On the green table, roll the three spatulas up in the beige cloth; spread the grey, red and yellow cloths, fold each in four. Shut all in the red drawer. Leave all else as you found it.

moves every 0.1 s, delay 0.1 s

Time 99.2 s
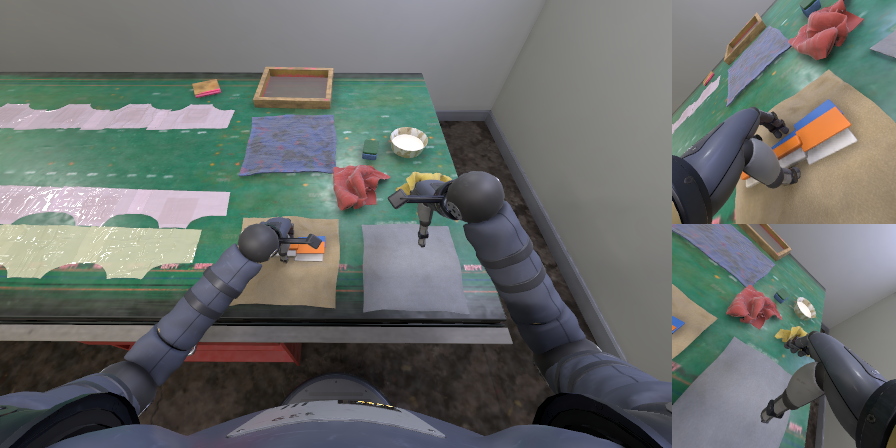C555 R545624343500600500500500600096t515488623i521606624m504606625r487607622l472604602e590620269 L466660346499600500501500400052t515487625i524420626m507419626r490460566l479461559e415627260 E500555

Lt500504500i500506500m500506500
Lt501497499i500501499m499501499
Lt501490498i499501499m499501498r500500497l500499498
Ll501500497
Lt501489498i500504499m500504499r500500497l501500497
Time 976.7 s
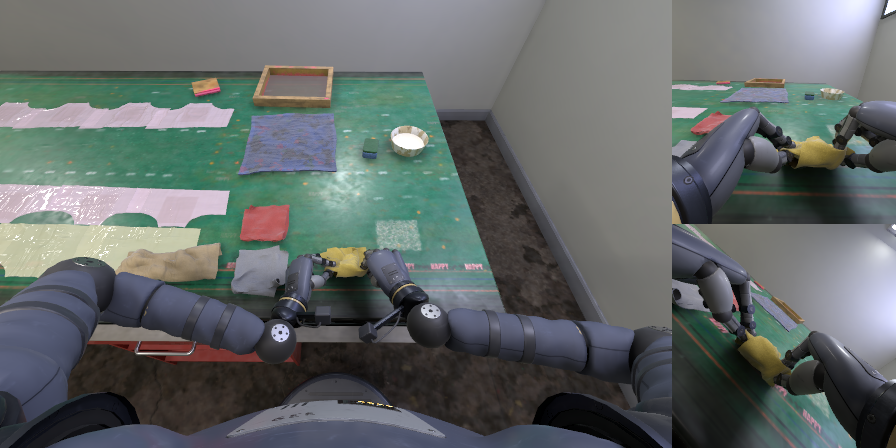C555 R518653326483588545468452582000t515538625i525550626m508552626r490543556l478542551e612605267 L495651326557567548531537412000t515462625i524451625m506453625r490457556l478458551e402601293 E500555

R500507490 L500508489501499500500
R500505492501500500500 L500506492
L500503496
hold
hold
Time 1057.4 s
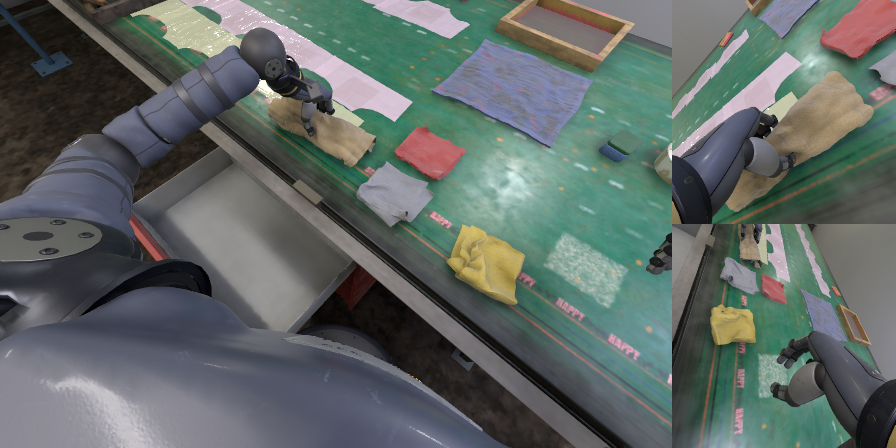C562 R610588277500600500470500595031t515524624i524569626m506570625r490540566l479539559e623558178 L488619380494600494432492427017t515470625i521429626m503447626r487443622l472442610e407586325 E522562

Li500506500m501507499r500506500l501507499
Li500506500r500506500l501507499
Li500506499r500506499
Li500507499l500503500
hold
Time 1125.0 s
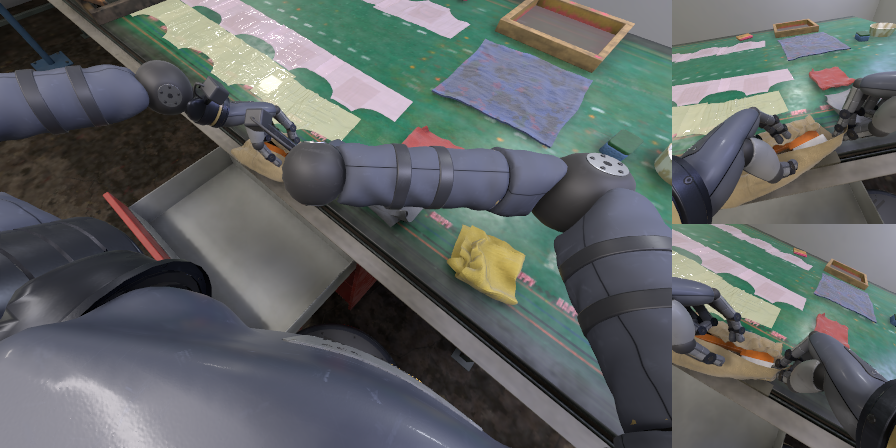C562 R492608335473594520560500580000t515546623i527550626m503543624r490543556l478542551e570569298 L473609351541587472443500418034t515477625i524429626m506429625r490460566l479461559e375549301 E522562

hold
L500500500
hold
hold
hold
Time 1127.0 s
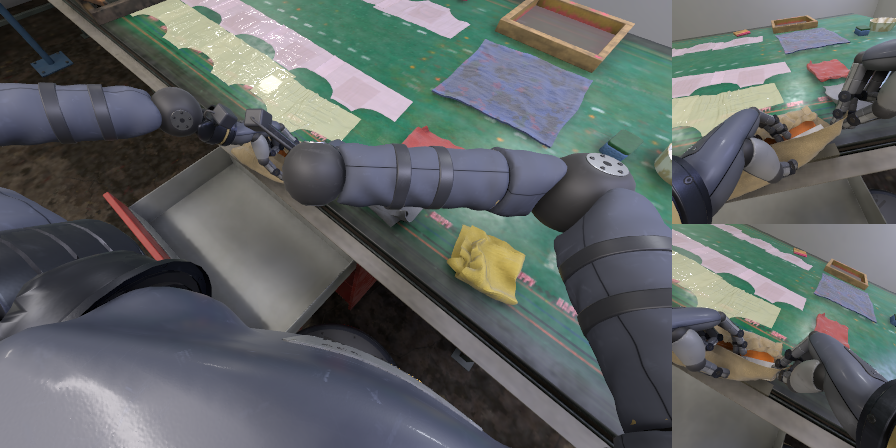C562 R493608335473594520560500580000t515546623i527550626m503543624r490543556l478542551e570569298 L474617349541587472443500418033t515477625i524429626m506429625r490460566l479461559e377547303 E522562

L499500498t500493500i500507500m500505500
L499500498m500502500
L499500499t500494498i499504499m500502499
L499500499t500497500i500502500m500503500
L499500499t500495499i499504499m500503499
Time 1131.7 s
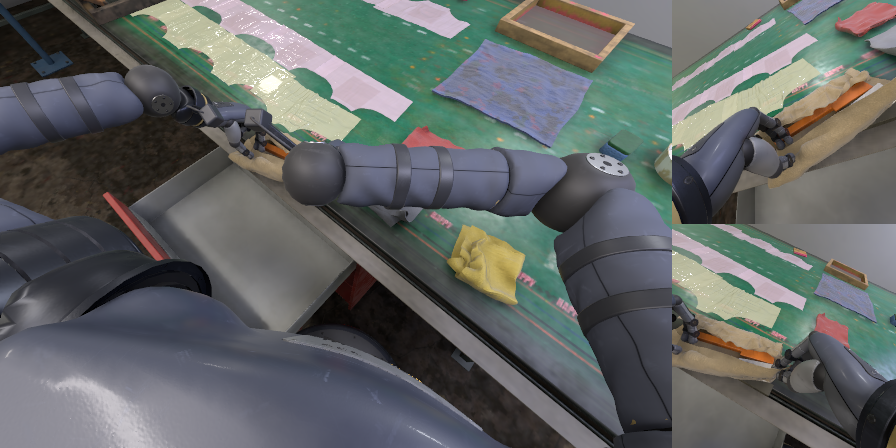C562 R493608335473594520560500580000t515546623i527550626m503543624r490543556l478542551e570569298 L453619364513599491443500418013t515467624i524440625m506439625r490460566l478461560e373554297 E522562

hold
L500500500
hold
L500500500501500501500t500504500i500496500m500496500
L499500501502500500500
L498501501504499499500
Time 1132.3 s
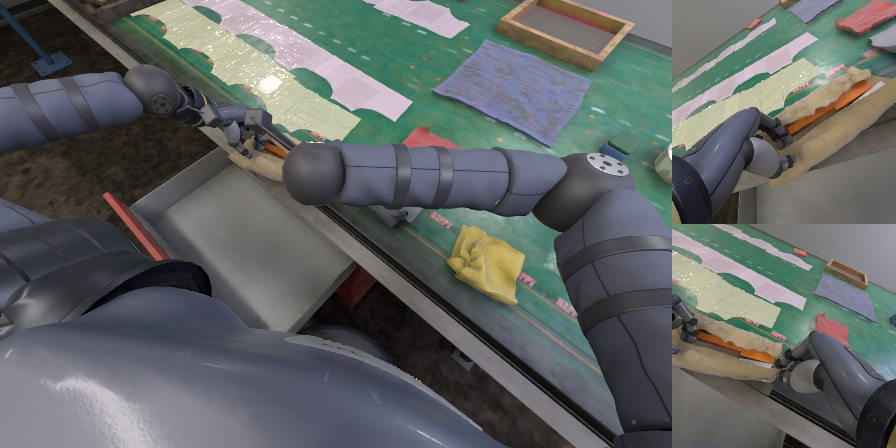C562 R493608335473594520560500580000t515546623i527550626m503543624r490543556l478542551e570569298 L452619364513599492443500418017t515469624i524438625m506437625r490460566l478461560e373554297 E522562

L498501502505499499500
L498501501504500499500
L499500501503500499500
hold
L501500500
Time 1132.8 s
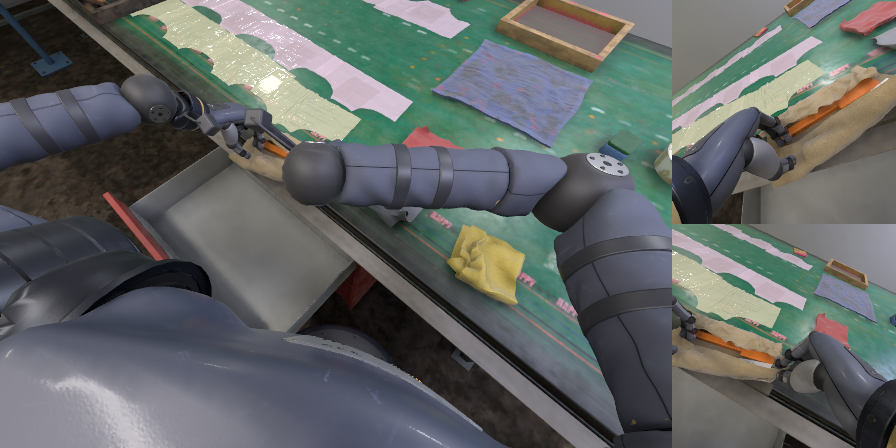C562 R493608335473594520560500580000t515546623i527550626m503543624r490543556l478542551e571569298 L451620365515599499444507417020t515471624i524436625m506435625r490460566l478461560e372558293 E522562

hold
hold
L500501499
L500502499501500500500
L500504500503500500500
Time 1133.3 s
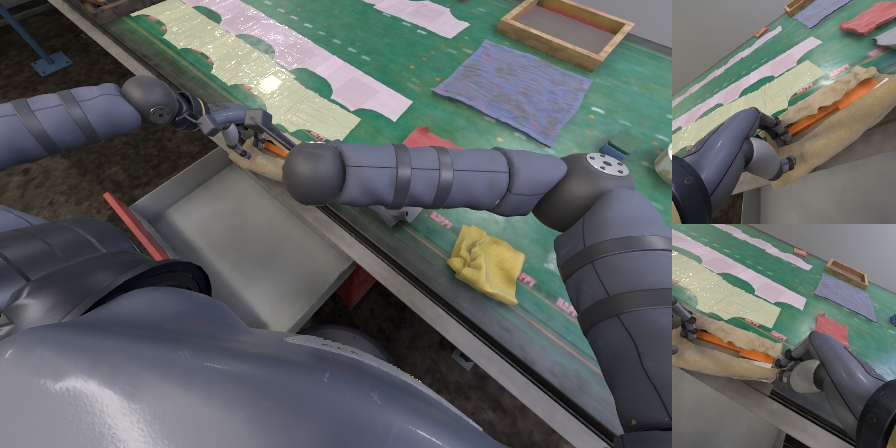C562 R493608335473594520560500580000t515546623i527550626m503543624r490543556l478542551e570569298 L452620365515599499444507417020t515471624i524436625m506436625r490460566l478461560e372558293 E522562

L499505500503499500500
L499504499503499499500
L500504499
L500504500501500500500t500502501
L500500500499500500500t500503501
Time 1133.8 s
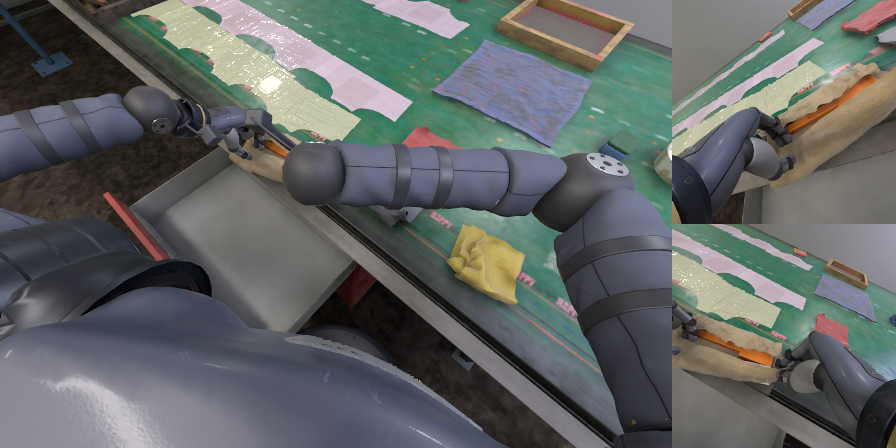C562 R493608335473594520560500580000t515546623i527550626m503543624r490543556l478542551e571569299 L452621366516599504445512418019t515469624i524436625m506435625r490460566l478461560e372560292 E522562

hold
Lt500503501
hold
hold
hold
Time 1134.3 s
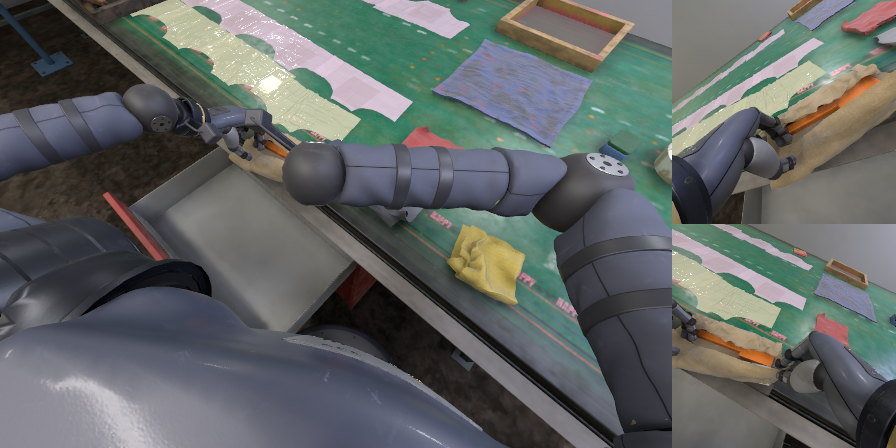C562 R493608335473594520560500580000t515546623i527550626m503543624r490543556l478542551e570569299 L452621365516599503445511417021t515471625i524436625m506435625r490460566l478461560e372560292 E522562

L500501500500500501500t500495500i500505500m500505500
hold
Lt500495500i500505500m500505500
Lt500495500i500505500m500505500
Lt500495500i500505500m500505500
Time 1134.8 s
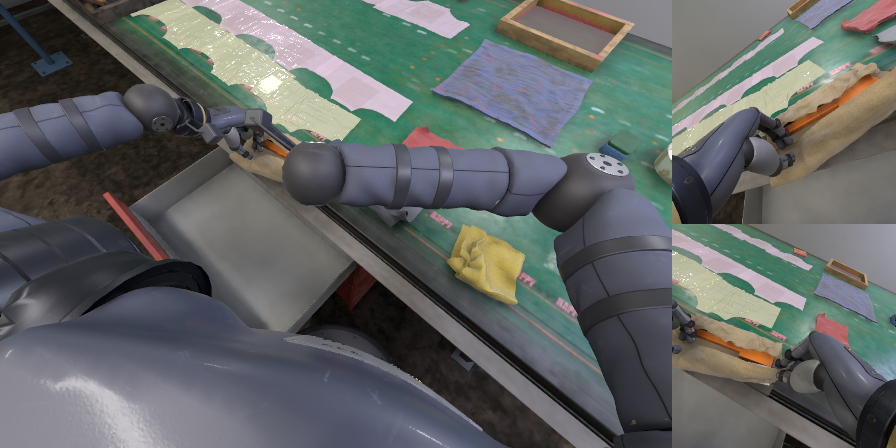C562 R493608335473594520560500580000t515546623i527550626m503543624r490543556l478542551e570569299 L452621365515599503445511417009t515465625i524442625m506442625r490460566l478461560e372559292 E522562

Lt500495500i500505500m500505500
Lt500495500i500506500m500505500
Lt500495500i500506500m500505500
Lt500494500i500506499m500505500
Lt500495500i499505499m500506500
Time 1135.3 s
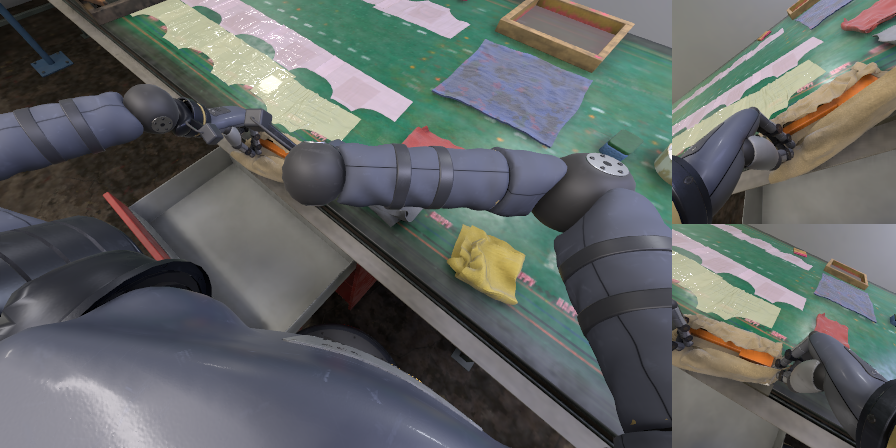C562 R493608335473594520560500580000t515546623i527550626m503543624r490543556l478542551e570569299 L452621365515599503445511417000t515459625i524449626m506448626r490460566l478461560e372559292 E522562

Lt500495499i499503499m500503499
Lt500491496i498506498m499505497r500500499l501500499
Lt501481493i497509496m499510495r500500497l501500497
Lt502475491i496512495m498513494
Lm498512494r500500497l501500497
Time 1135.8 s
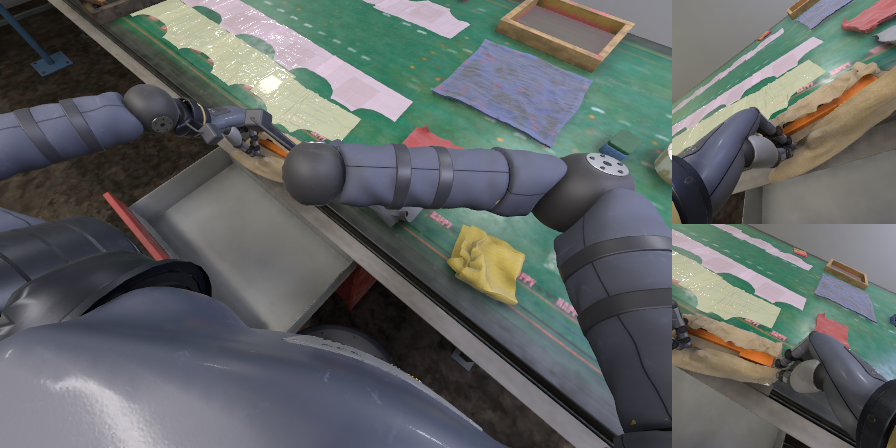C562 R493608335473594520560500580000t515546623i527550626m503543624r490543556l478542551e570569298 L452621365515599503445511417000t515457625i524452625m507451626r490460564l479461558e372559292 E522562

L500500500r500500497l501500497
Lt501475490r500500497
Lr500500497l500500498
Lr500500497l500500498
hold
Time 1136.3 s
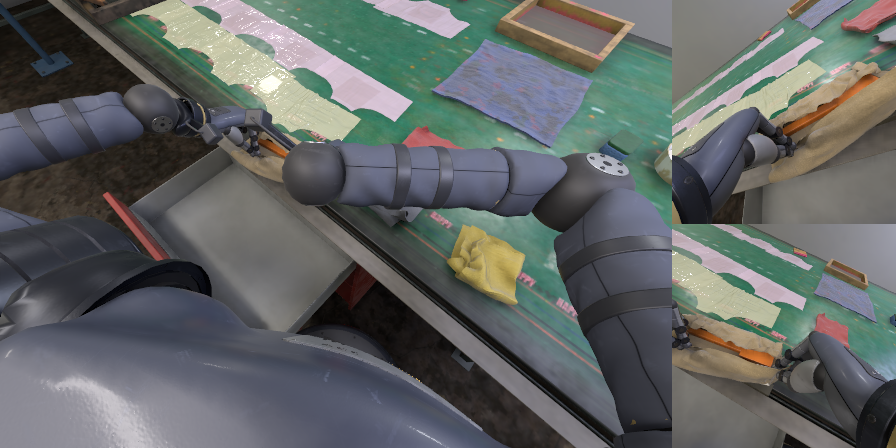C562 R493608335473594520560500580000t515546623i527550626m503543624r490543556l478542551e570569299 L452621365515599503445511417000t516457626i525452625m508452626r490460560l479461554e372559292 E522562

Lr500499498l500499498
hold
hold
Lr499499499l500499499
hold
Lr499499499
Lr500498499l500499500
Lt501476490
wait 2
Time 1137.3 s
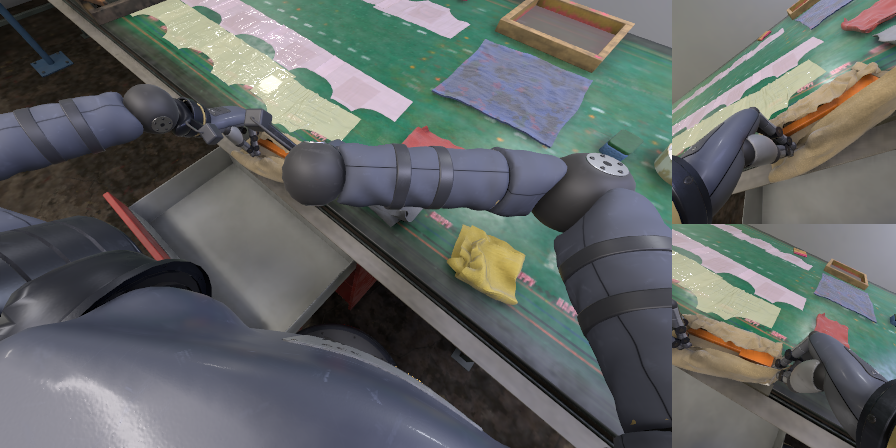C562 R493608335473594520560500580000t515546623i527550626m503543624r490543556l478542551e570569299 L451621365515599503445511417000t516456625i525452625m508452626r490457556l478458551e372559292 E522562

L500498500499500500500
L500497501
L501495501498501500500
L501494501
L501494501498500500500
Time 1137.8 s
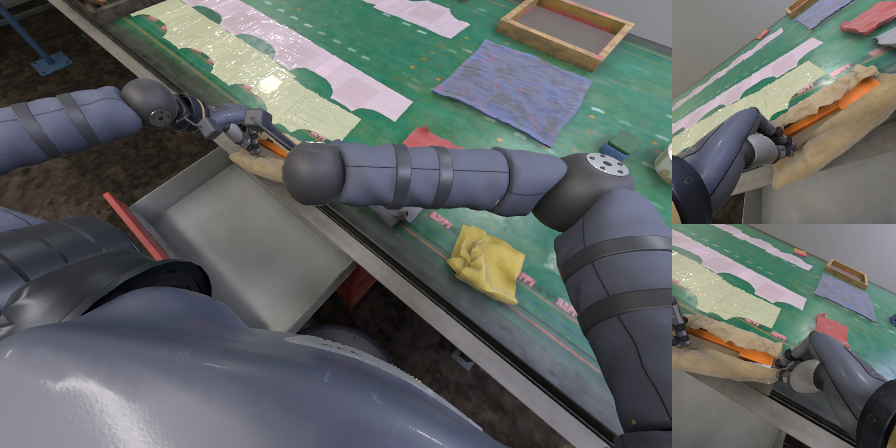C562 R493608335473594520560500580000t515546623i527550626m503543624r490543556l478542551e570569298 L452619365515599500444509418000t516456625i525452625m508452626r490457556l478458551e372558293 E522562

L501495501498500499500
L501495501498500499500
L501496501t499498499i499500500m498500499
Lt499500499i499498500m498498499r500501504l501501503
Lm499498499r500502506l501502505
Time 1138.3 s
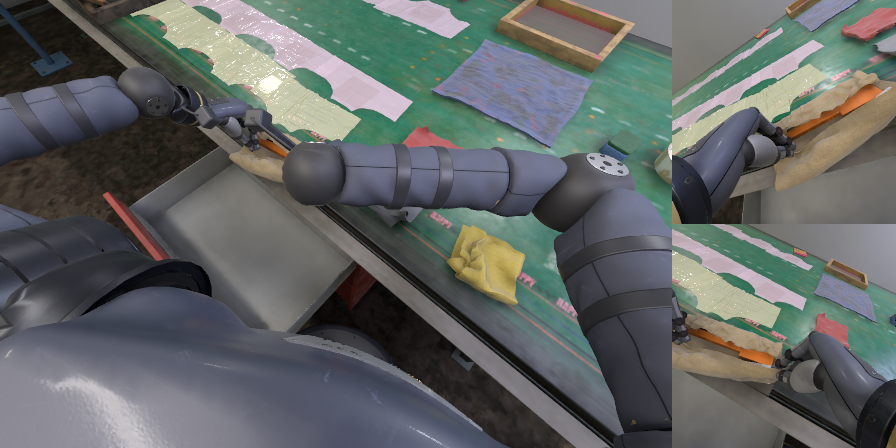C562 R493608335473594520560500580000t515546623i527550626m503543624r490543556l478542551e570569298 L452617366516599498444507417000t515458625i525451625m506450626r490458557l478458552e372557294 E522562

Lr500502507l501502506
Lr500501505l500501505
Lt500497499i500499500m500501500
Lt500496499r500500502
hold
hold
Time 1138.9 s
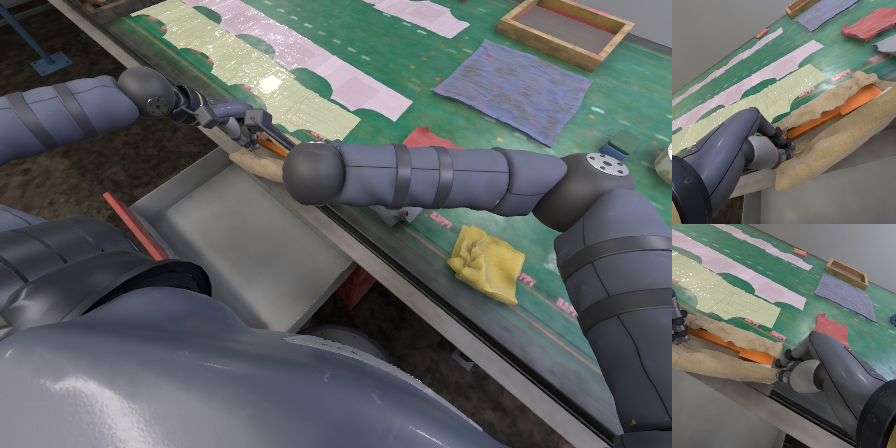C562 R493608335473594520560500580000t515546623i527550626m503543624r490543556l478542551e570569298 L452617366516599498444507417000t514459625i523452625m506450626r490459565l478460559e372557294 E522562

Lt500497499i500498501
hold
hold
Lt500497499
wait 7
Li500501499
hold
hold
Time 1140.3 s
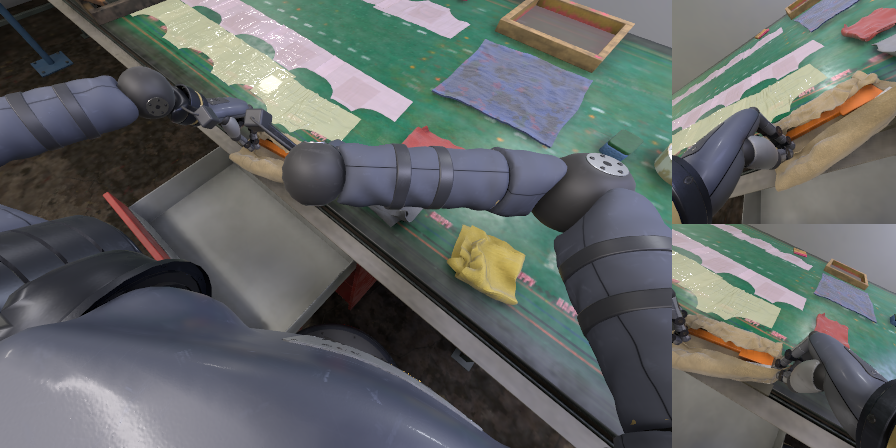C562 R493608335473594520560500580000t515546623i527550626m503543624r490543556l478542551e570569298 L452617366516599498444507417000t515459625i523451625m506450626r490459565l478460559e372557294 E522562

Li500499500
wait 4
Li501498500
L500499500t500497498
L500498500499501501500
L501497500
L502496500499500500500t500496499m500501499r500500499
L502495500499500500500t500495499i500499500r500500498l501500499
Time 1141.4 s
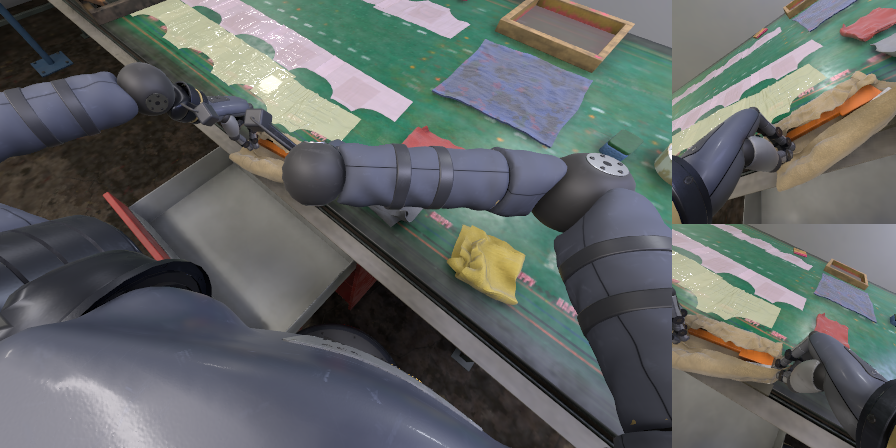C562 R493608335473594520560500580000t515546623i527550626m503543624r490543556l478542551e570569298 L452616366515599496443506418000t514460624i523452625m506450625r490459565l478460559e373556295 E522562

L501495500499500500500m500501499r500500497l501500498
L501495501498500501500i501498500
L501496501t500496499m500501500r500500499l500500499
L501497500
Lt500497499r500500501
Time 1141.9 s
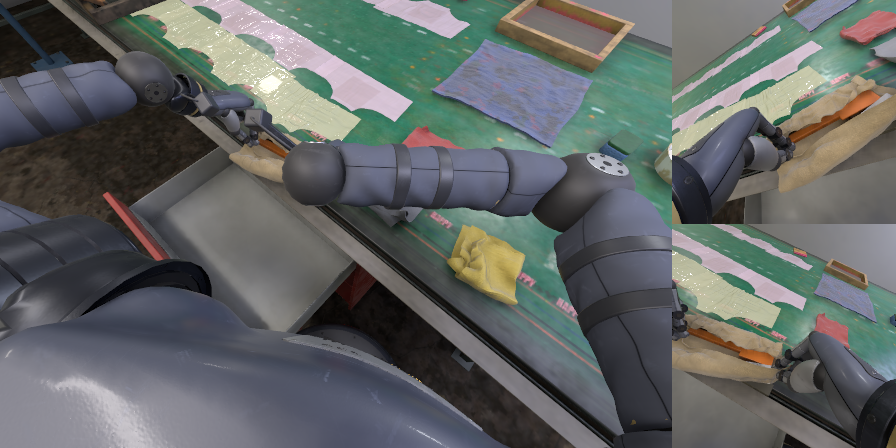C562 R493608335473594520560500580000t515546623i527550626m503543624r490543556l478542551e570569298 L453614366514599494443503418000t514459625i524452625m506450625r490460563l479460557e373555296 E522562

Li501497501m500500499l500500501
Lr500500502
hold
Lt500496499i500499500m500501500
Lm500502500r500500499
Ll500500499
Lt500497499m500501500
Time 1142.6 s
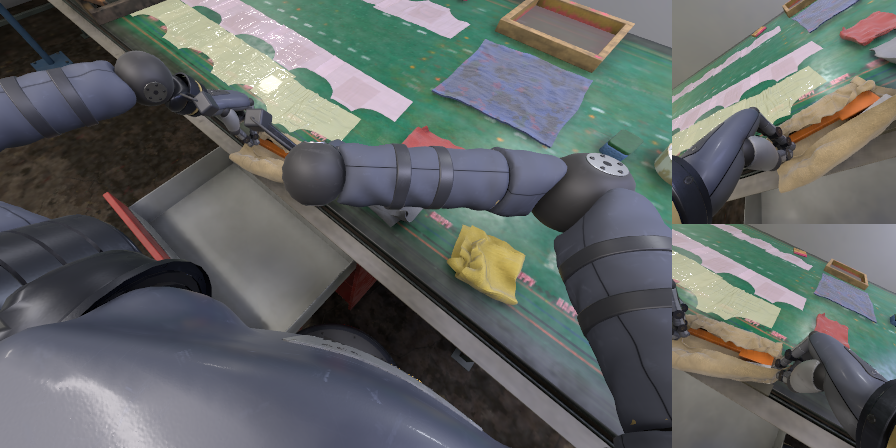C562 R493608335473594520560500580000t515546623i527550626m503543624r490543556l478542551e570569298 L453614366514599494443503418000t514459625i524452625m507450625r490460564l479460558e373555296 E522562

L502499500499500499500t500498499i502494502m500499500
L504496498497500498500t500506500i501491502m500492501r500500501l501500501
L506494497496500498500t499515500i501484501m501485501r500500502l500500502
L508492495496501497500t499518500i500483500m500483500
L510493493495501496500i500486499r500500502
